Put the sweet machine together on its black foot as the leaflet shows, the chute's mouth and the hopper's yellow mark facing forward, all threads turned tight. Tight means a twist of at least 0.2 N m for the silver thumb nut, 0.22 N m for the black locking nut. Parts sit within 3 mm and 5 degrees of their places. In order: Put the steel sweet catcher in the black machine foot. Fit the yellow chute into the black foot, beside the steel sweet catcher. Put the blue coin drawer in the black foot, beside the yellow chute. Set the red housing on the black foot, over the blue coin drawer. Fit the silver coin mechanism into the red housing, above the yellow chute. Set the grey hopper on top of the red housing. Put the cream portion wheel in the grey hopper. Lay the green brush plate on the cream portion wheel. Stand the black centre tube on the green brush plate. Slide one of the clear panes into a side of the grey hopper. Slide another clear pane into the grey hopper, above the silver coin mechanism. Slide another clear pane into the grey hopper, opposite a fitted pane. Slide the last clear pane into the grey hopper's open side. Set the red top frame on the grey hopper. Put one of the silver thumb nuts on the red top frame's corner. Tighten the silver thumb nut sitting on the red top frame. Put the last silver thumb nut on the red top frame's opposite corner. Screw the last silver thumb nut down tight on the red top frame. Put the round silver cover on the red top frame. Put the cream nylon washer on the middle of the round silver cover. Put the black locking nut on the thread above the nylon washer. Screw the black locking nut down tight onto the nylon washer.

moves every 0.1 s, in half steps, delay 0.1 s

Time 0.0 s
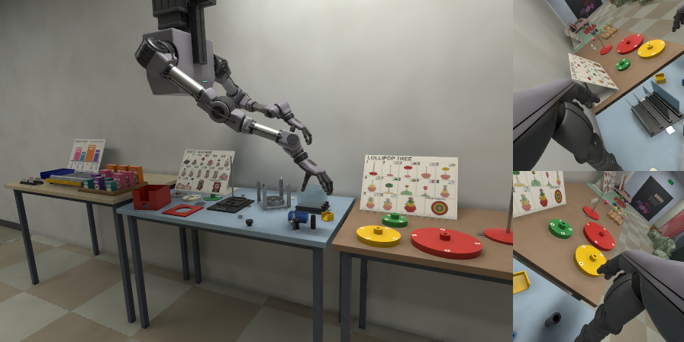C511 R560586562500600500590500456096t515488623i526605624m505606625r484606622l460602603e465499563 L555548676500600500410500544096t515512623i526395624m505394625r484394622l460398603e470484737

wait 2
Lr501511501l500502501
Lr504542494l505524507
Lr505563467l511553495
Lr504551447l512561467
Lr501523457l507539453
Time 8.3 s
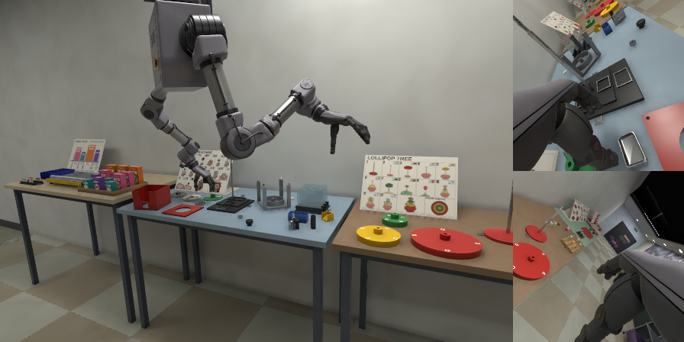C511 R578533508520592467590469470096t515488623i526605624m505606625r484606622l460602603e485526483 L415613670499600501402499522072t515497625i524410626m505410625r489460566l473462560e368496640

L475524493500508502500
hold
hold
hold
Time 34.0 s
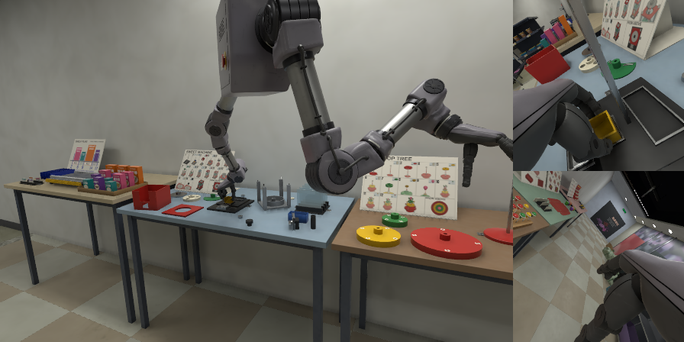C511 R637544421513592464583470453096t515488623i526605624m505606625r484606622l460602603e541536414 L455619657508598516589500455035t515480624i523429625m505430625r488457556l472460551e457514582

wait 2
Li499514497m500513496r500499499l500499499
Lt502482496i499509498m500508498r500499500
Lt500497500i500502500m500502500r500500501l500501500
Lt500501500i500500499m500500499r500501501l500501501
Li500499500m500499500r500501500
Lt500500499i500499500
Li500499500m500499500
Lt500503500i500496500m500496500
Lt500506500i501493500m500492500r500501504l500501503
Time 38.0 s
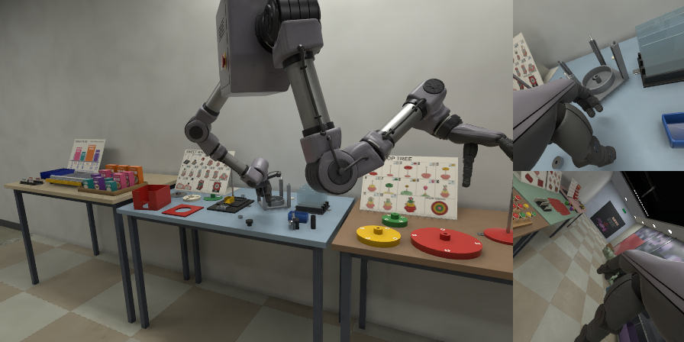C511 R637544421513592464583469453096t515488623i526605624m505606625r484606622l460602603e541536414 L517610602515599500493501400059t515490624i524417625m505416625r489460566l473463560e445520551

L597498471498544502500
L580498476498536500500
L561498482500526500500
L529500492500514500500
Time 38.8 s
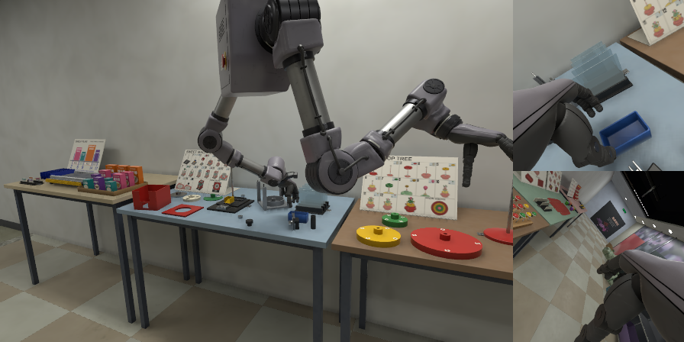C511 R637544421513592464583470453096t515488623i526605624m505606625r484606622l460602603e541536414 L538610596513599495460500408059t515490624i524416625m505416625r489460566l473463560e454527548

L500518500
L500536500
L500546498
L500548500
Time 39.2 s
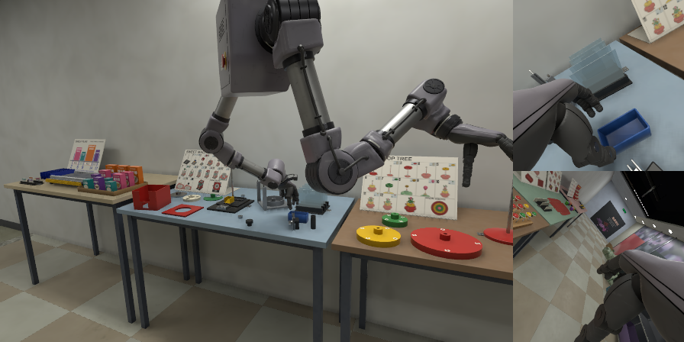C511 R637543421513592464583469453096t515488623i526605624m505606625r484606622l460602603e541536414 L538616596513599495460500408059t515490624i524416625m505416625r489460566l473463560e457529547

L500542500500498500500
L500536500
L500522498
L500508500
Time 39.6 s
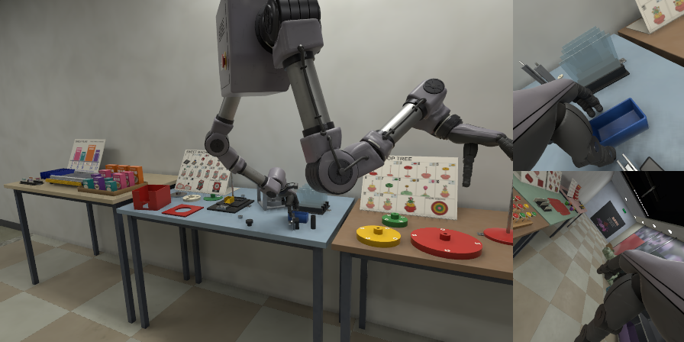C511 R637543421513592464583469453096t515488623i526605624m505606625r484606622l460602603e541536414 L538623596513599495461500408059t515490624i524416625m505416625r489460566l473463560e461531547

hold
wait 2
Lt500497500i500502500m500502500
Lt500494500i499505500m500505500
Lt500494500
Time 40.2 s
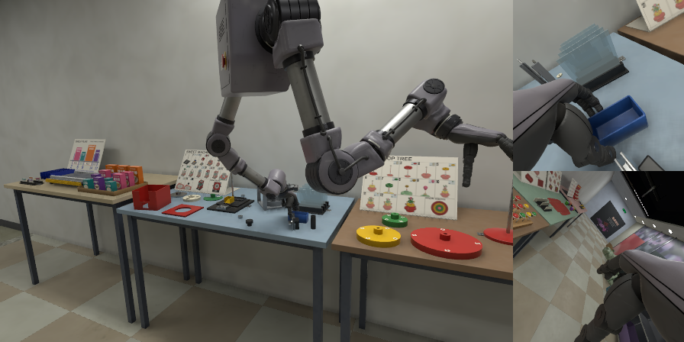C511 R637544421513592464583470453096t515488623i526605624m505606625r484606622l460602603e541536414 L538623596513599495461500408052t515487624i524420625m505419625r489460566l473463560e461531547

Lt500495500i500505500m500505500
Lt500496500i500505500m500505500
Lt500496500i500505500m500505500
Li500505500m500505500
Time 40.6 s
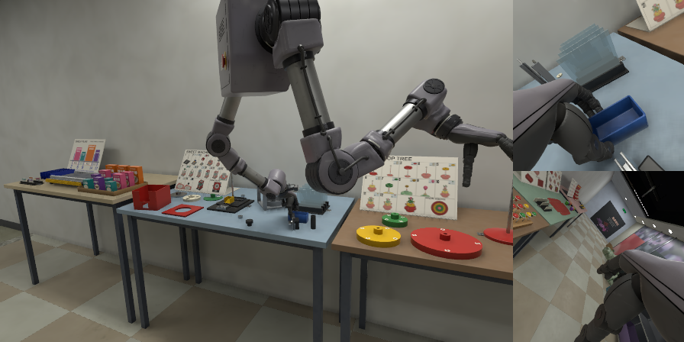C511 R637544421513592464583470453096t515488623i526605624m505606625r484606622l460602603e541536414 L538623596513599495461500408043t515483624i523424625m505424625r489460566l473463560e461531547

Lt500501500i500499500m500502500
Lt501489499i500505500m500504499r500500499l500500499
Lt502476495i499510498m500510497r500500497l500500497
L502496500500502500500t503467490i499516496m500514495
L509472509500510500500t502469491m500515495r500500497
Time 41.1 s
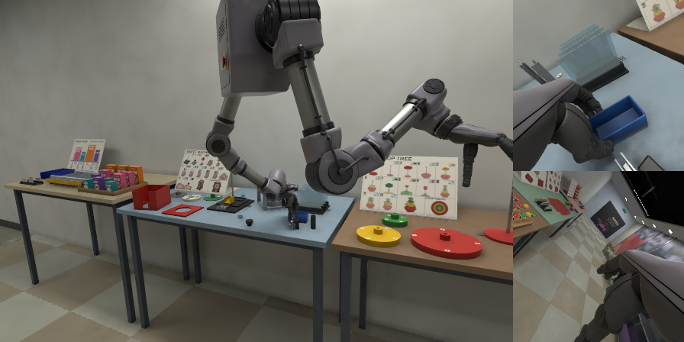C511 R637544421513592464583470453096t515488623i526605624m505606625r484606622l460602603e541536414 L539623596513599495460500408039t515480624i523426625m505426625r489460563l473463557e461531547

L520444519500522500500t503468491i499518496m500517495r500500497l500500498
L538422535500540500500l500500498
L552412547500556500500t503468490r500500497l500500498
L561408555500564500500r500499497l500500498
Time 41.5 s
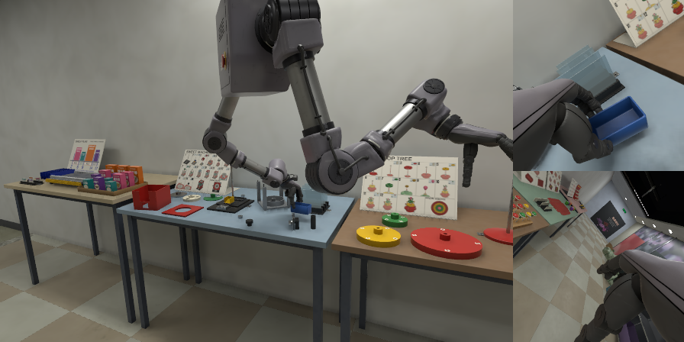C511 R637544421513592464583470453096t515488623i526605624m505606625r484606622l460602603e541536414 L546609602511599491438500422039t515481624i523427625m505427625r489460561l473463555e457526558

L562406553500566500500
L562408551500566500500t504467490r500499498l500499498
L560410550500564500500
L549426543500552502500r500499498l500499498
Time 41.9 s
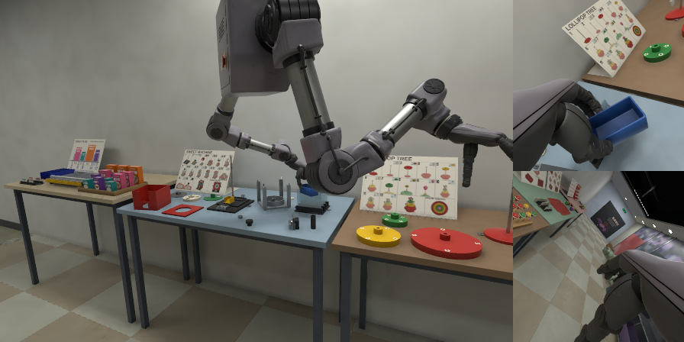C511 R637544421513592464583470453096t515488623i526605624m505606625r484606622l460602603e541536414 L558589613506599488409501459039t514481624i523427625m505426625r488459558l473462553e460513586

L538442531500540502500
L522468517498522500500
Lr500499499l500499499
L500500500500502500500
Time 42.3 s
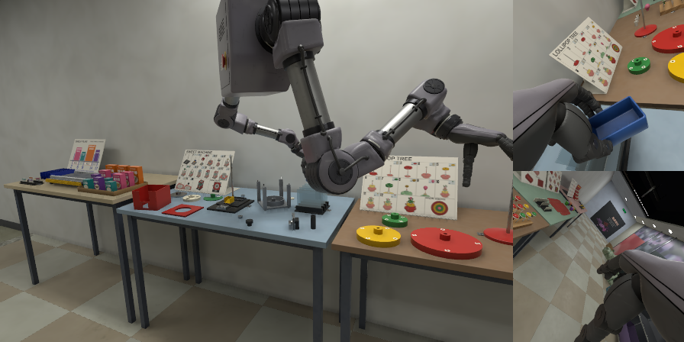C511 R637544421513592464583470453096t515488623i526605624m505606625r484606622l460602603e541536414 L563581617504599486403500478039t514481624i523427625m505427625r488458556l472461551e465505597

L498500500500500500500
L500500500
B500501501
B501506508
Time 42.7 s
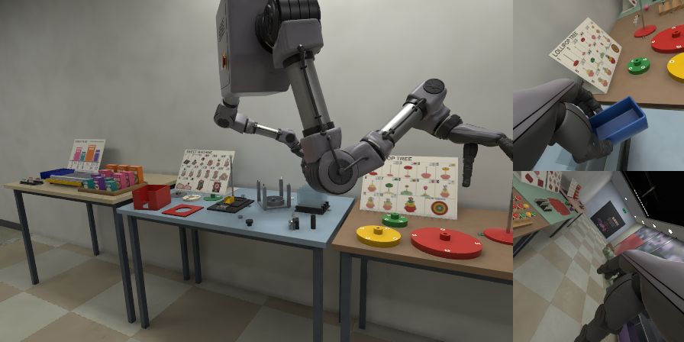C511 R637543421514592464583469454096t515488623i526605624m505606625r484606622l460602603e541536414 L563582617504599486403500477039t514481624i523427625m505427625r488457556l472461551e464505597

B502515520
B503526535
B504537549
B505544560
